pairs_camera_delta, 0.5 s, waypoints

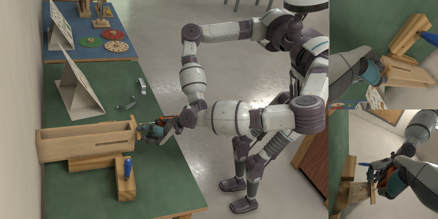R 3 60 1462, -95 13 -27, 28 15 -95, 36, tips 21 30 153, 30 85 155, 6 87 154. L -108 102 1375, -98 -16 15, 3 -77 -63, 5, tips 22 -41 152, 24 -76 155, 9 -56 79. Base. Camera 1888, 13 -79 -60

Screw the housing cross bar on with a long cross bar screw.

R: position x=-6 y=-1 z=-1 rotation rx=-0.3 ry=+0.4 rz=+0.1 grip=-15 thumb thumb_x=+5 thumb_y=+37 thumb_z=-13 index index_x=-1 index_y=-27 index_z=-9 middle middle_x=+0 middle_y=-13 middle_z=-4 | L: position x=-3 y=+1 z=+0 rotation rx=+0.0 ry=+0.0 rz=-0.1 grip=-5 thumb thumb_x=+4 thumb_y=-21 thumb_z=-7 index index_x=+3 index_y=+21 index_z=-7 middle middle_x=+0 middle_y=+0 middle_z=+0 | base forward=+0 left=+0 turn_left=+0.0
